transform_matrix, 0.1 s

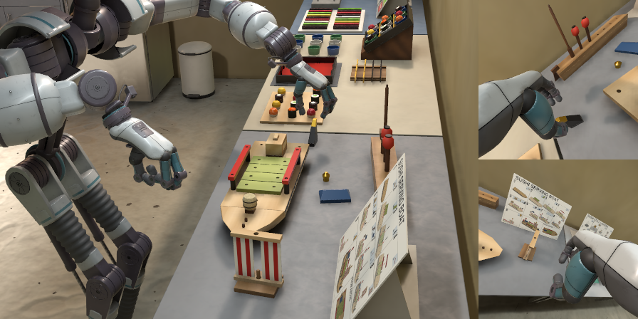R 528 -465 283, 1 0 -100, 98 -21 1, 16, tips 24 32 133, 26 84 135, 9 54 93. L 654 413 118, 0 0 -100, -100 0 0, 54, tips 21 -21 153, 34 -95 155, 9 -96 154. Base. Camera 1179 -1624 1000, -33 83 -45, 94 34 -6
right matrix: 0.211 0.977 0.010 0.528 0.978 -0.211 -0.002 -0.465 0.000 0.010 -1.000 0.283; gripper: 0.016; thumb: 0.024 0.032 0.133; index: 0.026 0.084 0.135; middle: 0.009 0.054 0.093
left matrix: -0.004 -1.000 -0.003 0.654 -1.000 0.004 -0.001 0.413 0.001 0.003 -1.000 0.118; gripper: 0.054; thumb: 0.021 -0.021 0.153; index: 0.034 -0.095 0.155; middle: 0.009 -0.096 0.154
base: 0.000 0.000 0.000

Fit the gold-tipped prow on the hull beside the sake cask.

left matrix: -0.004 -1.000 0.000 0.654 -1.000 0.004 -0.003 0.412 0.003 0.000 -1.000 0.110; gripper: 0.047; thumb: 0.021 -0.025 0.153; index: 0.034 -0.091 0.155; middle: 0.009 -0.092 0.154
